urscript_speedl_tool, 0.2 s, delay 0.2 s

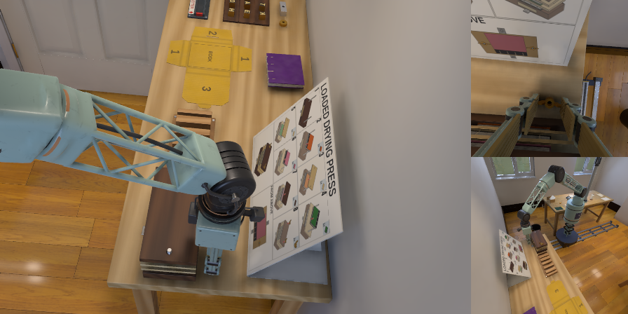R 42 963 426, 0 100 0, -11 0 -99, 47. Base. Camera 995, 8 80 59, 100 -10 0

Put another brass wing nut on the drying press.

speedl(in_tool([-0.007, 0.003, -0.152, 0.00, 0.00, 0.00]), a=5)
rq_move(204)
set_base([0.000, 0.000, 0.00])
